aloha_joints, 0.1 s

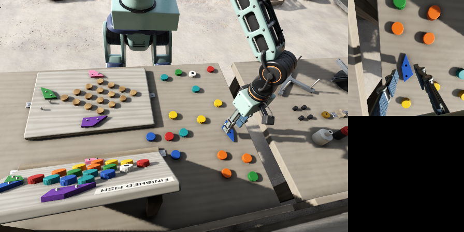R joints -23 56 14 74 -14 53 20, 547 317 54, -1 0 -100, 34 -94 -1, 46. Torso joints 350. Base. Camera 868 -23 639, -53 18 -83, 14 98 13
[-0.402, 0.969, 0.244, 1.288, -0.240, 0.921, 0.344, 0.34, 0.350, 0.000, 0.000, 0.000]

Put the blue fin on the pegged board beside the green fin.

[-0.402, 0.976, 0.243, 1.289, -0.239, 0.912, 0.346, 0.34, 0.349, 0.000, 0.000, 0.000]
